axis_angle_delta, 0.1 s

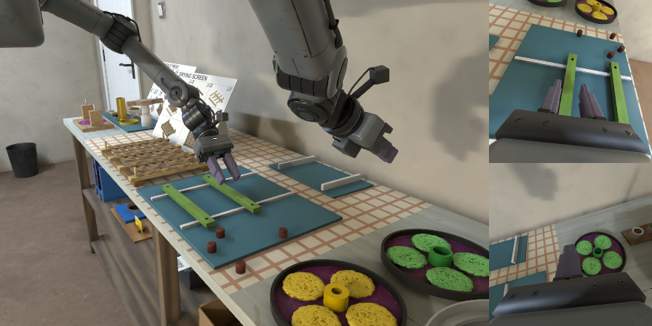R 598 -392 210, 82 -7 -57, -8 -100 0, 0. L 465 -18 64, 5 -79 -62, -100 -7 0, 36. Base. Camera 50 -813 418, 48 81 -33, 86 -50 0

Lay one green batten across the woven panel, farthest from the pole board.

right position: 0.1 -0.3 0.0; rotation: -0.04 -0.53 -0.85 0.1
left position: 0.1 -0.2 0.0; rotation: 0.23 -0.03 -0.97 0.2
base: 0.0 0.0 0.0
